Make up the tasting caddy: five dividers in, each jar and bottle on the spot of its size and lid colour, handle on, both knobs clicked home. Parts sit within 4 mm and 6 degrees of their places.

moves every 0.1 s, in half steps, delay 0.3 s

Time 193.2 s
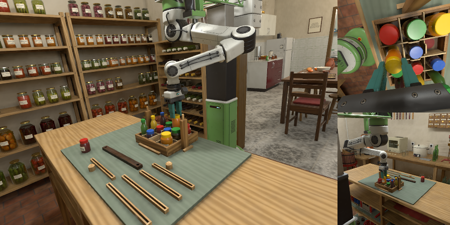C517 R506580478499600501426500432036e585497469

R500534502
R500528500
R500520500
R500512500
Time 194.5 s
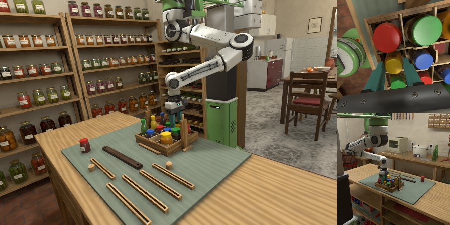C517 R506592478500600501426500433046e583503469

R500478500
R496456501500500500507
R477438498
R451432492
R420442487
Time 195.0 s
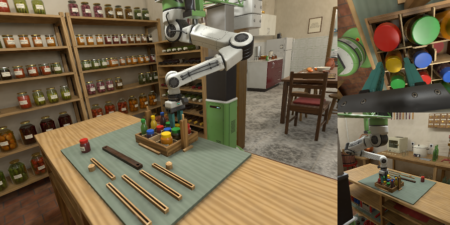C517 R506588478499600501426500432046e584501469

R402458485
R391474484e392538440
R387484485e388536448
R387492485e383528453
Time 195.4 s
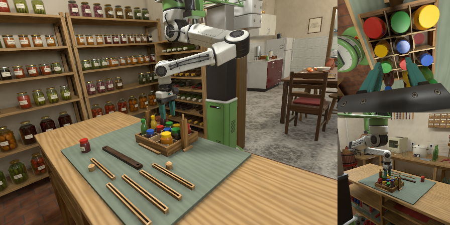C517 R491576475500600501426500433053e570501457

R387496483498498500500e383520461
R387500483e385516469
R387500483
R387502483
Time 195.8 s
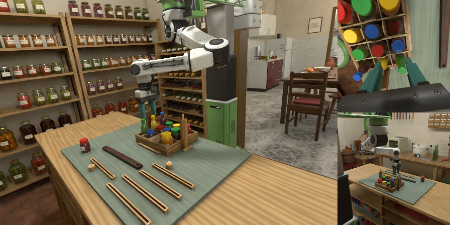C517 R467574472500600501427501432053e546508447

R386502481
R387504483
R386506483
R386508483
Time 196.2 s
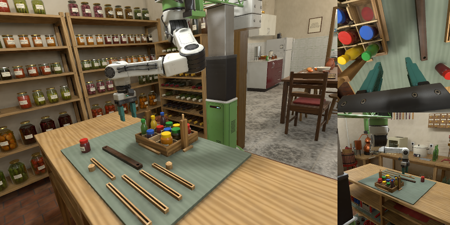C517 R442574468500600501427501432053e521509444

R386510481e397490515
R388514481
R390518480
R397528482
